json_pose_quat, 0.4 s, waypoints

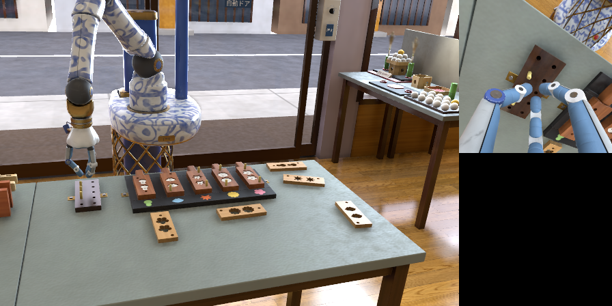R 392 -241 72, -1 0 -100, 0 100 0, 14, tips 0 -15 147, 13 7 146, -13 8 146. Base. Camera 1715 -233 664, -88 30 -37, 30 95 5
{"arm": {"position": [0.392, -0.241, 0.072], "rotation": [0.003, 0.000, -1.000, -0.002], "gripper": 0.014, "thumb": [0.000, -0.015, 0.147], "index": [0.013, 0.007, 0.146], "middle": [-0.013, 0.008, 0.146]}, "base": [0.000, 0.000, 0.000]}

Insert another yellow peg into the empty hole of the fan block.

{"arm": {"position": [0.385, -0.258, 0.040], "rotation": [0.003, 0.000, -1.000, 0.001]}}
